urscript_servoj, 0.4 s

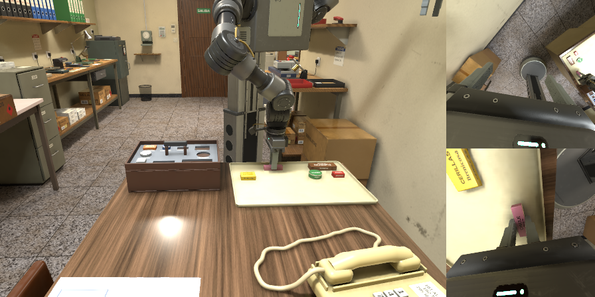R joints 60 40 -109 101 -55 -29 -90, 373 -281 25, 0 0 -100, -83 56 0, 19. L joints 142 31 -140 86 -77 44 130, 538 377 567, 0 0 -100, 0 -100 0, 110. Torso joints 911. Base. Camera 1045 -1031 489, -74 56 -37, 60 80 0
servoj([1.0438, 0.6990, -1.9065, 1.7678, -0.9548, -0.5113, -1.5742]) # right
rq_move(211) # right
servoj([2.4845, 0.5398, -2.4474, 1.5017, -1.3453, 0.7646, 2.2741]) # left
rq_move(0) # left
set_torso([0.911])
set_base([0.000, 0.000, 0.0000])

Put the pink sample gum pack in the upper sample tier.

servoj([1.1390, 0.7980, -1.9172, 1.9301, -1.0323, -0.4975, -1.5020]) # right
rq_move(230) # right
servoj([2.4855, 0.5414, -2.4448, 1.5073, -1.3448, 0.7620, 2.2791]) # left
set_base([0.000, 0.000, 0.0005])
